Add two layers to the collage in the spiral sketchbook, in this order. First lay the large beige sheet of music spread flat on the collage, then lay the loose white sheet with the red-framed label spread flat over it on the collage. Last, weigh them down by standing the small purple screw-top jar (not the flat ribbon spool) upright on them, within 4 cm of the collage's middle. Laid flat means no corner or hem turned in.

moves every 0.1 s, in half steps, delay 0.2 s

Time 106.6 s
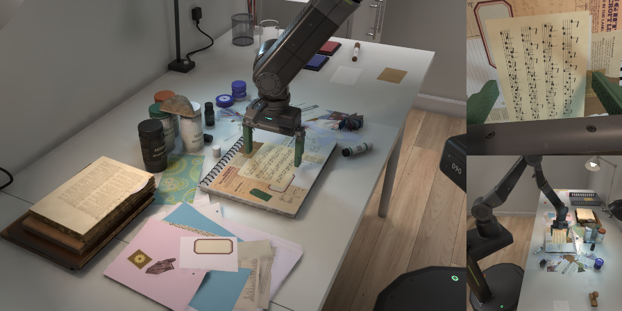C535 R517653467500600500411500546110e558514443

hold
hold
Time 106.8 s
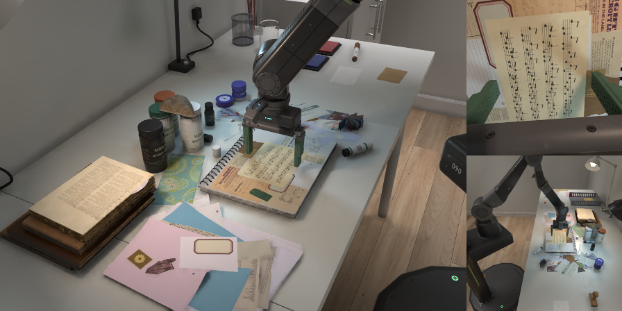C535 R517653467500600500411500546109e558514443

R502500499
R502506499
R502510499
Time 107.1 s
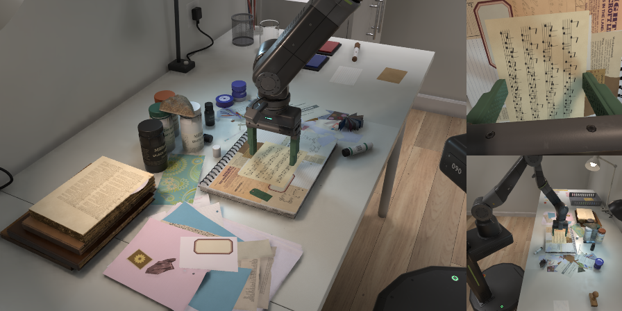C535 R517652467500600500411500546088e558514443

R502512499
R504510498
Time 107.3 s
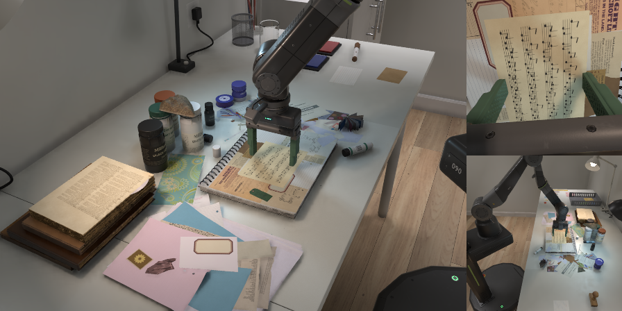C535 R517653467500600500411500546088e557514443

R504508498
R502504499
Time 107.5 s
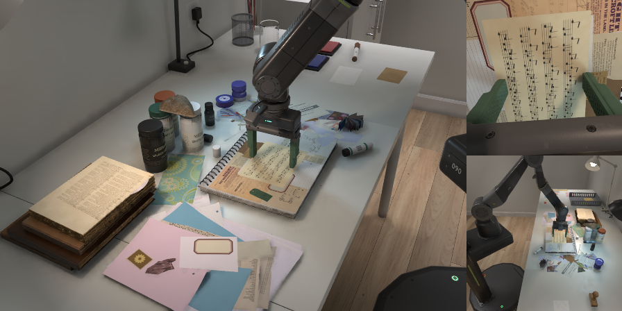C535 R517655467500600500411500546088e557515443

R502502499
hold
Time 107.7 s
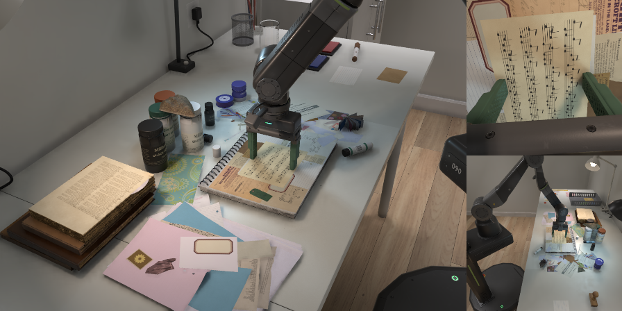C535 R517656467500600500411500546088e556516443

hold
R502480499500510500500
R500458496500520500500
